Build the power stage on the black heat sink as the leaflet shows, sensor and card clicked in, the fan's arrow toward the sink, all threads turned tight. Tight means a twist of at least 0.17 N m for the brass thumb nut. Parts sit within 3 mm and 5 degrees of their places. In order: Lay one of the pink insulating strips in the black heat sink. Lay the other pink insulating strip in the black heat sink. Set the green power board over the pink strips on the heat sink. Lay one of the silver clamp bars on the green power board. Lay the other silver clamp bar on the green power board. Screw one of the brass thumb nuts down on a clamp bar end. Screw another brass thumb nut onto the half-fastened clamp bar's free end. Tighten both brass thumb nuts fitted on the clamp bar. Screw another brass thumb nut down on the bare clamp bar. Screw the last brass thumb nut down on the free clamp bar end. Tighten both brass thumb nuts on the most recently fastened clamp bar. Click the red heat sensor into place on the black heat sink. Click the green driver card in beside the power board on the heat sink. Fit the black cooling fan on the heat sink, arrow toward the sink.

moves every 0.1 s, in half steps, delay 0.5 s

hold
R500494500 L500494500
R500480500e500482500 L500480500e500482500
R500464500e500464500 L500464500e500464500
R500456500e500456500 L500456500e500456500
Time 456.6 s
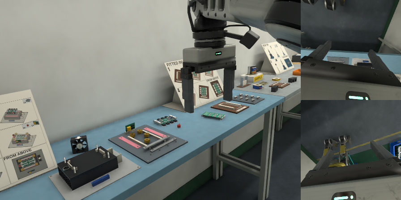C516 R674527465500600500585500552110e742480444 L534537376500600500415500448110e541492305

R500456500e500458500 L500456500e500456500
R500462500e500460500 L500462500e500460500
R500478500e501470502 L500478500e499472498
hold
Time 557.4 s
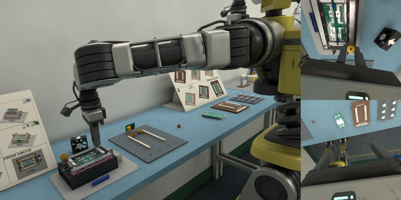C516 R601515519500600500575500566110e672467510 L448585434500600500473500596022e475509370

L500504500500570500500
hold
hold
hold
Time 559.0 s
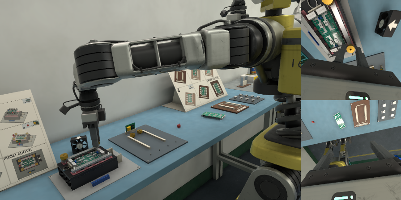C516 R601515519500600500575500566110e672467510 L448585434500600500467500595030e475510370

L500498500500382500500e499494502
L500500500500382500500
L500500500500382500500
L500502498500382500500
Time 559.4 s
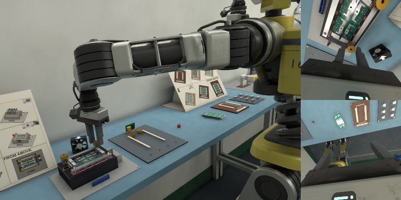C516 R601515519500600500575500566110e672468510 L448585434500600501410500544030e475509370

L500500500500382500500
L500500500500382500500e500498500
L500500500500382500500
L500500500502382500500
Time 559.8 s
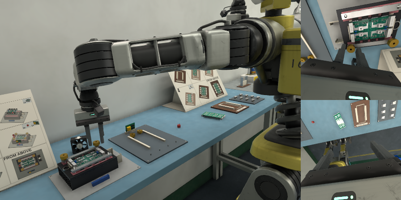C516 R601515519500600500575500566110e672468510 L448585434499600500415500447030e475509370

L500500500500382500500e500496500
L500500500500382500500
L500500500500382500500
L501500498500382500500
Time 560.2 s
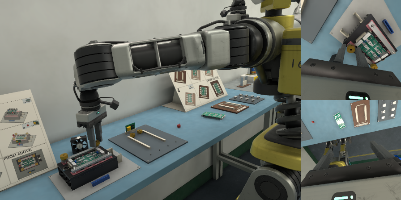C516 R601515519500600500575500566110e672468510 L448585434499600500489500401030e475509370

L500500500500382500500e499496502
L500500500500390500500
L500498500500432502500
L500500500500476500500
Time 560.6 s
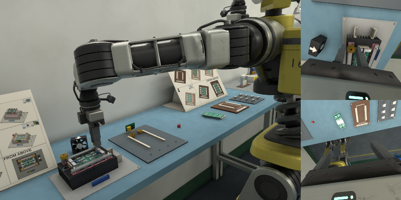C516 R601515519500600500575500566110e672467510 L448585434500600499571500429030e475509370

hold
hold
L500500500500550500480
L500500500500600500500
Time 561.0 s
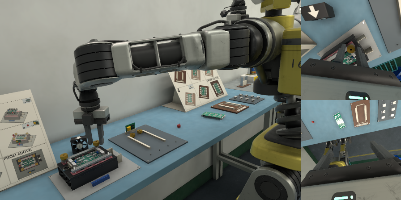C516 R601515519500600500575500566110e672468510 L448585434500600499600500498030e475509371

L500500500500618500500e500498500
L500500500500618500500
L500500500500618500500
L500500500500618500500
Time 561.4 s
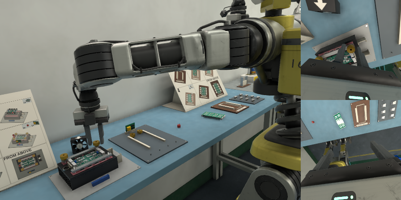C516 R601515519500600500575500566110e672468510 L448585434501600499600500503030e475509371

L498500500500618500500e501494496
L498500500500618500500
L498500500500618500500
L498500500500618500500
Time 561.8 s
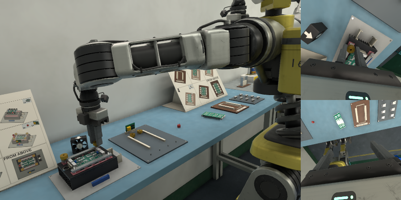C516 R601515519500600500575500566110e672467510 L448585434500600499574500433023e475509371

L498500500500618500500e499496502
L498500500500618500500
L499500502500618500500
L499500502500618500500
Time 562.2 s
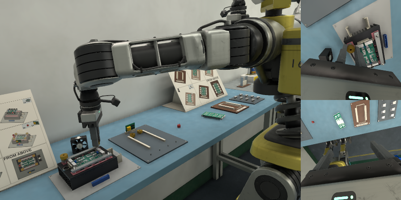C516 R601515519500600500575500566110e672468510 L448585433499600500483500402023e475509370

L500500502500618500500e499494502
L500500502500618500500
L500500502500618500500
L500500502500618500500
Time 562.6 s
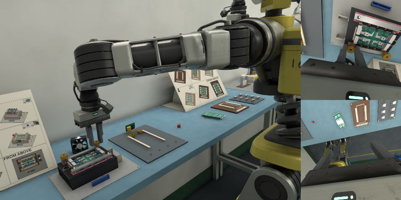C516 R601515519500600500575500566110e672468510 L448585433499600500418500443023e475509370

L500500502500620498500
L500500502500620498500e499500504
L500500502500618500500
L500500500500618500500
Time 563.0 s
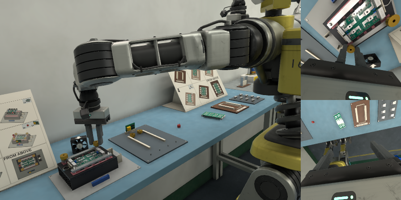C516 R601515519500600500575500566110e672468510 L448585433500600500408500539023e475509370

L502500500500618500500e499496502
L502500500500618500500
L502500500500618500500
L500500500500610500500
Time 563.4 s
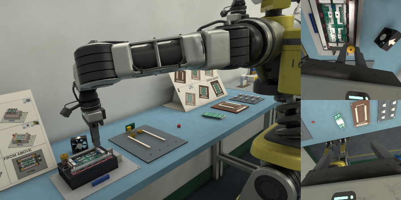C516 R601515519500600500575500566110e672467510 L448585433501600500463500593023e475509370

L500500500500568500500
L500500500500524500500
hold
hold
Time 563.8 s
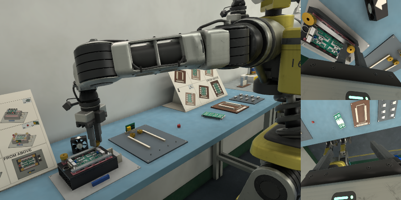C516 R601515519500600500575500566110e672467510 L448585434500600500559500581023e475509370

L500500500500450500510
L500500500500400500508e499494502
L500500500500382500500
L500500500500382500500
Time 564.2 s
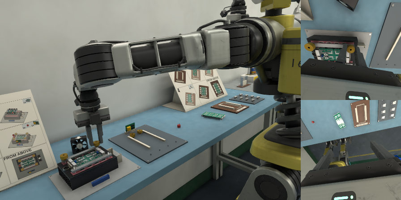C516 R601515519500600500575500566110e672467510 L448586434500600500587500550023e475509370

L500500498500382500500
L500500500500382500500e499498502
L500500500500382500500
L500500500500382500500
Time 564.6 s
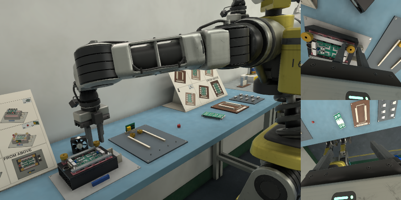C516 R601515519500600500575500566110e672467510 L448586434500600500554500584031e475509371

L500500500500382500500
L500500500500382500500e499496502
L500500500500382500500
L500500502500382500500
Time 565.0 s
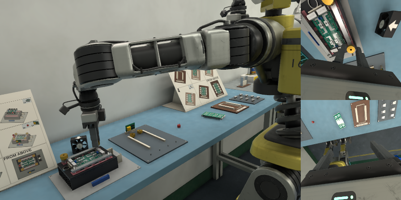C516 R601515519500600500575500566110e672468510 L448586434500600500467500594031e475509370

L500500500500382500500
L500500500500382500500e500498500
L500500498500382500500
L500500500500382500500
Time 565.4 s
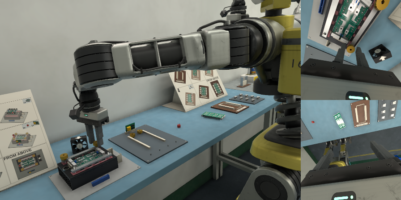C516 R601515519500600500575500566110e672468510 L448586433500600500410500543031e475509370

L500502500500382500500
L500500500500382500500e499496502
L500500500500382500500
L500498500500382500500
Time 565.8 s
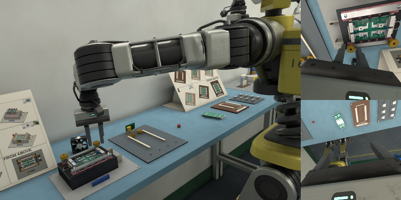C516 R601515519500600500575500566110e672467510 L448585434499600500415500447031e475509370

L500500500500382500500
L500500500500382500500e500496500
L500500500500382500500
L500500500500382502500
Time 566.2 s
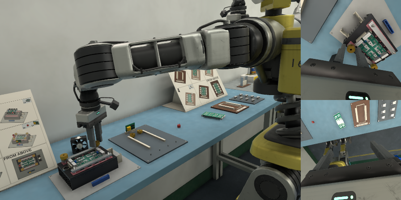C516 R601515519500600500575500566110e672468510 L448586434499600500489499401031e475509370

L501502498500382502500
L500500500500390500500e499496502
L500500500500432500500
hold
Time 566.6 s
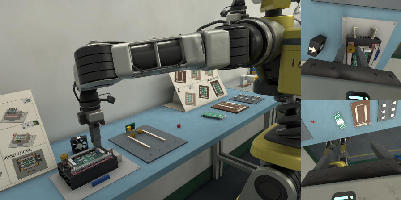C516 R601515519500600500575500566110e672467510 L448585434500600499571500429031e475509371

hold
L500500500500500500500
hold
hold
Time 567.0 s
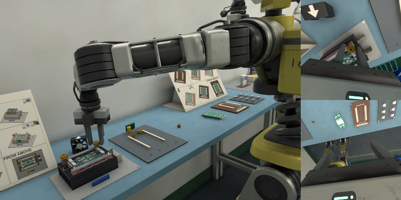C516 R601515519500600500575500566110e672468510 L448586433500600499600500498031e475509371

L500500500500550500480
L500500500500600500500
L500500500500616500500
L500500500500618500500e499496502
L500500500500618500500
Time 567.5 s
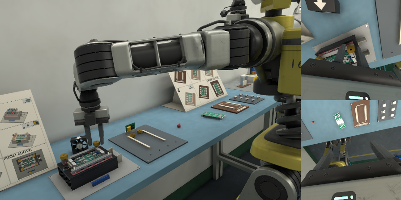C516 R601515519500600500575500566110e672468510 L448586433500600499600500508031e475509371

L500500500500618498500
L500500500500618498500
L500500500500618500500
L500500500500618500500e499494502
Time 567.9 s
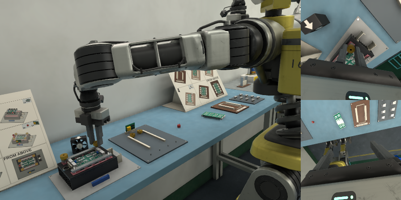C516 R601515519500600500575500566110e672468510 L448586433499600499587500451023e475510370

L500500500500618500500
L500500500500618500500
L500500500500618500500
L500500500500618500500
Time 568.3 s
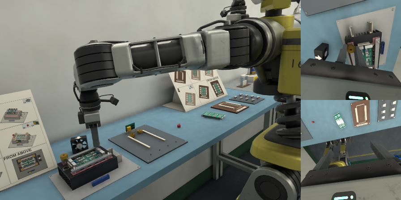C516 R601515519500600500575500566110e672468510 L448586433500600500505500400023e475510370

L500500500500620500500e499494502
L500500500500620500500
L500500500500618500500
L500500500500618500500
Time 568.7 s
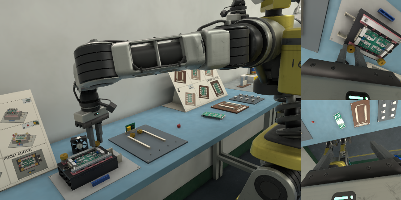C516 R601515519500600500575500566110e672468510 L448586433500600500425500434023e475509370

L500500500500618500500
L500500500500618500500e499494502
L500500500500618500500
L500500500500618500500
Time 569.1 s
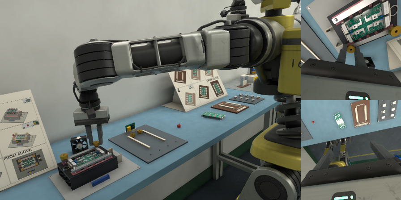C516 R601515519500600500575500566110e672468510 L448586434500600501402500518023e475509370

L500500500500618500500
L500500500500618500500
L500500500500618500500e500496500
L500500500500618500500
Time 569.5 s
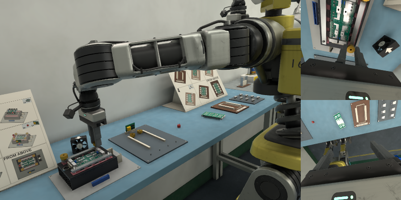C516 R601515519500600500575500566110e672468510 L448586434500600500443500582023e475509370

L500500500500610500500
L500500500500568500500
L500498500500524500500
hold
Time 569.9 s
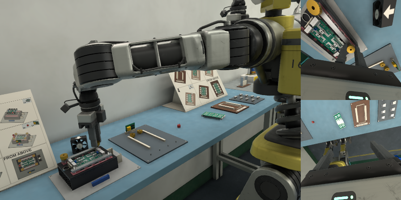C516 R601515519500600500575500566110e672468510 L448586433501600500539500592023e475509370

hold
L500498500500450500510
L500498500500400500508e499496502
L500500500500384500500
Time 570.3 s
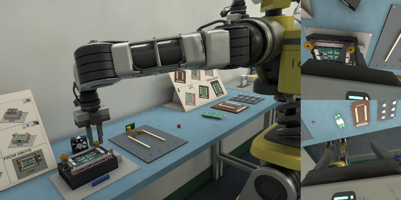C516 R601515519500600500575500566110e672468510 L448586433500600500586500551023e475509370

L500500500500382500500
L500500500500382500500
L500502500500382500500e499496502
L500502500500382500500
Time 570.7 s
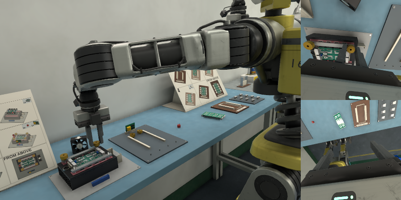C516 R601515519500600500575500566110e672468510 L448586433500600500571500571033e475509370

L500500500500382500500
L500500500500382500500
L500500500500382500500e499498502
L500500500500382500500
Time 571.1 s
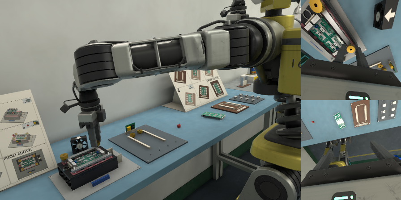C516 R601515519500600500575500566110e672468510 L448586434500600500489500599031e475509370

L500498502500382500500
L500500500500382500500
L500500500500382500500e500496500
L500500498500382500500
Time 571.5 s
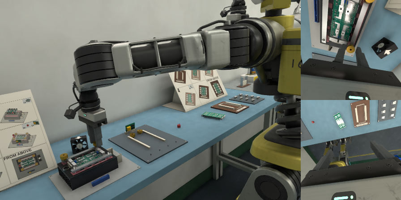C516 R601515519500600500575500566110e672468510 L448586434500600501416500554031e475509370

L500500500500382500500
L500502500500382500500
L500500500500382500500e500498500
L500498500502382500500
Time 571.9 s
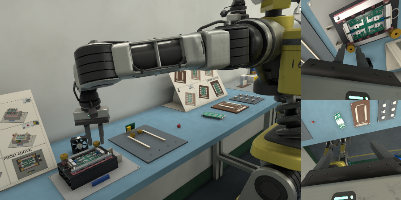C516 R601515519500600500575500566110e672467510 L448586434499600500405499467031e475509370

L500500500502382500500
L501502498500382500500e499498502
L500500500500382500500
L500498502500382500500
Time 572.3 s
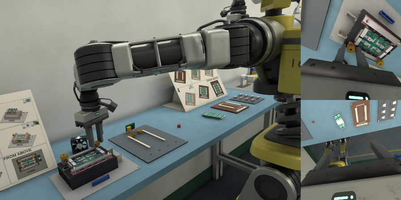C516 R601515519500600500575500566110e672467510 L448586434499600500467499406031e475509370

L500500500500382500500
L500500500500382500500e499494502
L500500500500390500500
L500500500500432500500
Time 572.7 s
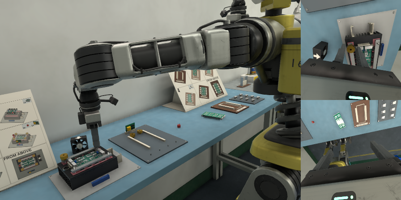C516 R601515519500600500575500566110e672468510 L448586433499600500553500415031e475509370

L500500498500476500500
hold
L500500500
hold
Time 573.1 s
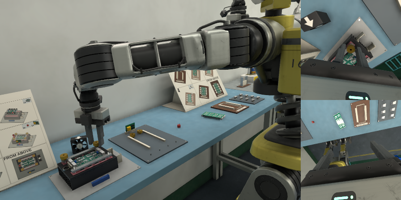C516 R601515519500600500575500566110e672468510 L448586434500600499599500488031e475509371

hold
hold
hold
hold
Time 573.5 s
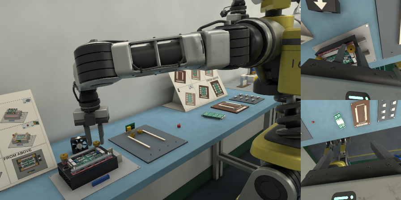C516 R601515519500600500575500566110e672468510 L448586433500600500600500508031e475509370

L502502500500550500480
L500502500500600500500
L500500500500616500500
L500500500500618500500e499496502
L500500500500618500500
L500500500500618500500
L500500500500618500500
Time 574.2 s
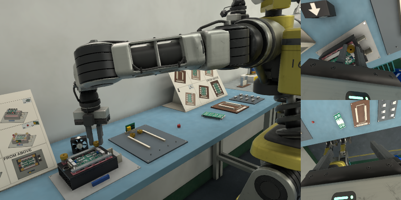C516 R601515519500600500575500566110e672468510 L448586433500600500598500482023e475509370

L500500500500618500500e499496502
L500500500500618500500
L500500500500618500500
L502500500500618500500
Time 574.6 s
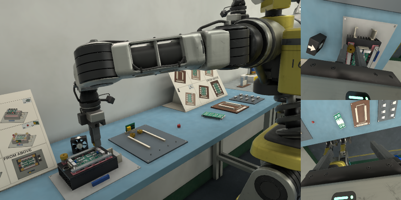C516 R601515519500600500575500566110e672468510 L448586433499600500548500412023e475509370

L502500500500618500500
L502500500500618500500e499494502
L500500500500618500500
L500500500500618500500
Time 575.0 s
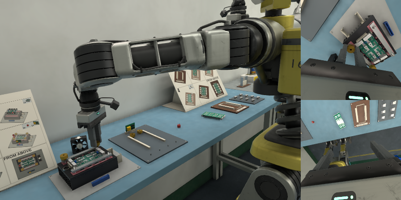C516 R601515519500600500575500566110e672468510 L448586434500600500451500413023e475509370

L500500500500618500500
L500500500500618500500
L500500500500618500500e500496500
L500500500500618500500
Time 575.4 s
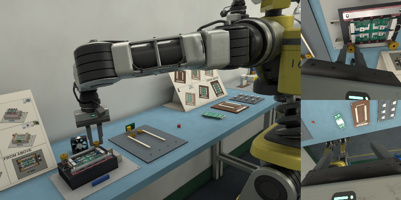C516 R601515519500600500575500566110e672467510 L448586434500600501401500484023e475509370

L500500500500620500500
L500500500500620500500
L500500500500618500500e500498500
L500500500500618500500
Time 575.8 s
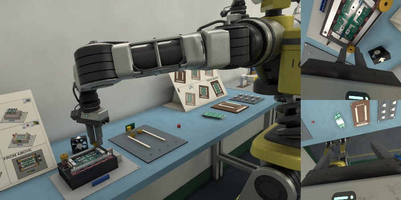C516 R601515519500600500575500566110e672467510 L448586434501600501426500567023e475509370

L500500500500618500500
L500500500500618500500e500498500
L500500500500610500500
L500500500500568500500
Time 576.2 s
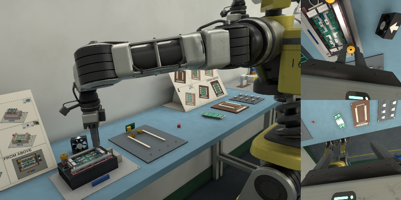C516 R601515519500600500575500566110e672468510 L448586433501600500507500600023e475510370

L500500500500524500500
hold
hold
L500500500500450500510
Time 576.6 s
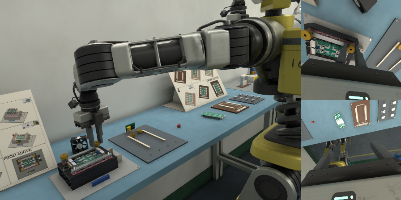C516 R601515519500600500575500566110e672467510 L448586433501600499581500559023e475509371

L500500500500400500508e499496502
L500500500500382500500
L500500500500382500500
L500500500500382500500
